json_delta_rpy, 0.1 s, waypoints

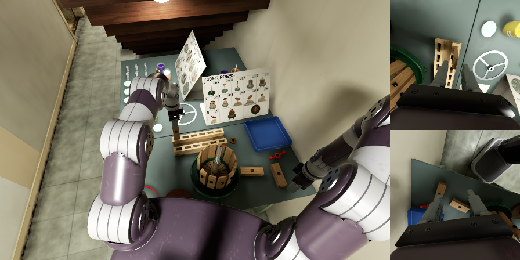R 338 -342 216, 0 0 -100, -78 63 0, 60. L 560 225 196, -1 0 -100, 92 39 -1, 34. Base. Camera 14 13 970, 55 11 -83, 19 -98 0

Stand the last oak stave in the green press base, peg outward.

{"right": {"position": {"x": 0.1, "y": -0.9, "z": -0.4}, "rotation": {"roll": -0.4, "pitch": -0.3, "yaw": 0.2}}, "left": {"position": {"x": 0.0, "y": -0.4, "z": -0.6}, "rotation": {"roll": -0.2, "pitch": -0.4, "yaw": -0.5}}, "base": {"forward": -0.4, "left": 0.3, "turn_left": 0.1}}
